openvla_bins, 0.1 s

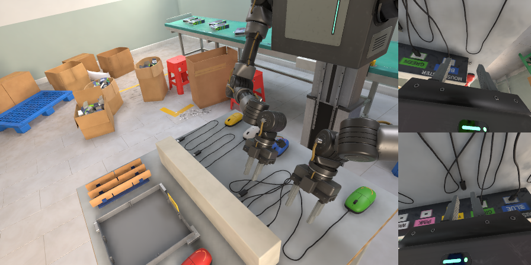R 187 152 842, -27 91 32, 58 41 -70, 27. L 286 221 660, -27 90 33, 55 43 -72, 60. Camera 1502, -14 -80 -59

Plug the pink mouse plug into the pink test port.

128 128 129 128 129 129 63 128 128 128 128 128 128 140
